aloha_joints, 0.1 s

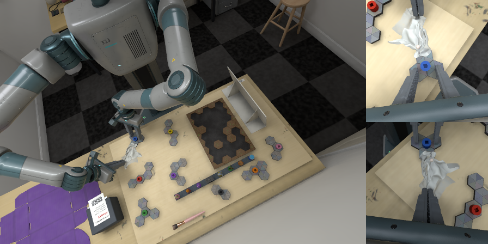R joints 96 59 -123 110 -69 59 93, 467 -296 876, -24 34 -91, 82 57 0, 2. L joints 93 -12 -118 120 55 -65 97, 361 -183 871, 24 -25 -94, -73 -68 0, 42. Torso joints 746. Base. Camera 778 36 1700, -40 5 -91, 43 89 -14
[1.628, -0.213, -2.055, 2.091, 0.967, -1.129, 1.693, 0.33, 1.684, 1.034, -2.153, 1.914, -1.202, 1.023, 1.617, 0.02, 0.746, 0.000, 0.000, 0.000]

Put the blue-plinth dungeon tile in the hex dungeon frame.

[1.628, -0.215, -2.055, 2.082, 0.977, -1.125, 1.684, 0.33, 1.685, 1.035, -2.153, 1.913, -1.200, 1.025, 1.616, 0.04, 0.745, 0.000, 0.000, 0.000]
